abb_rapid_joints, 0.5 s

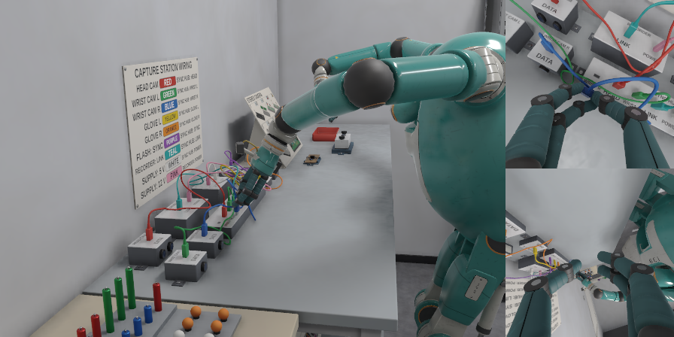R joints 67 91 -64 92 -33 77 16, 415 -308 1005, -12 74 -67, -97 7 25, 23, tips 0 -21 145, 12 19 147, -12 19 147. L joints 81 71 -83 108 -129 64 4, 559 304 891, 52 16 -84, 41 -91 8, 0, tips 0 9 144, 12 -15 148, -12 5 141. Torso joints 474. Base. Camera 229 1506 1275, 23 -94 -24, -97 -23 -3
T_ROB_R: MoveAbsJ [67.2,91.1,-64.4,91.7,-33.3,76.8,16.0], vmax, fine, tool0;
T_ROB_R: g_MoveTo 22.7;
T_ROB_R: Set_thumb [0.0,-20.6,145.5];
T_ROB_R: Set_index [11.5,19.3,146.8];
T_ROB_R: Set_middle [-11.5,19.2,146.7];
T_ROB_L: MoveAbsJ [80.8,71.4,-83.2,108.2,-129.1,64.3,4.2], vmax, fine, tool0;
T_ROB_L: g_MoveTo 0.0;
T_ROB_L: Set_thumb [0.0,9.4,143.6];
T_ROB_L: Set_index [11.5,-15.4,147.6];
T_ROB_L: Set_middle [-11.5,5.0,140.9];
Set_torso [473.9];
Set_base [0.0,0.0,0.0];

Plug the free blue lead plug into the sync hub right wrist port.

T_ROB_R: g_MoveTo 22.6;
T_ROB_R: Set_thumb [0.0,-19.9,144.8];
T_ROB_R: Set_index [11.5,19.1,146.8];
T_ROB_R: Set_middle [-11.5,19.5,146.8];
T_ROB_L: MoveAbsJ [80.0,71.3,-82.7,109.0,-132.4,64.4,7.6], vmax, fine, tool0;
T_ROB_L: Set_thumb [0.0,-13.5,130.8];
T_ROB_L: Set_index [11.5,16.8,130.3];
T_ROB_L: Set_middle [-11.5,14.8,135.0];
